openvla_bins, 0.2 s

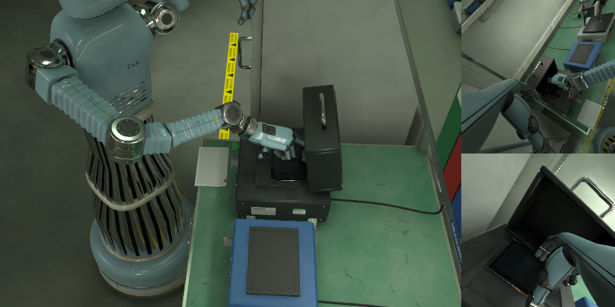R 166 6 1564, 9 66 74, 99 -1 -11, 108, tips 14 13 122, 25 141 127, 8 142 128, -10 63 71, -20 61 63. L -20 -399 1400, -35 45 82, -80 -60 -1, 108, tips 16 -23 126, 25 -155 127, 6 -155 127, -11 -156 122, -28 -156 103. Camera 2115, -2 -66 -75

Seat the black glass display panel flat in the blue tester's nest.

131 129 129 128 128 128 255 128 128 128 128 128 128 128 128 128 128 128 128 128 128 128 128 128 128 128 128 128 255 128 128 128 128 128 128 128 128 128 128 128 128 128 128 128
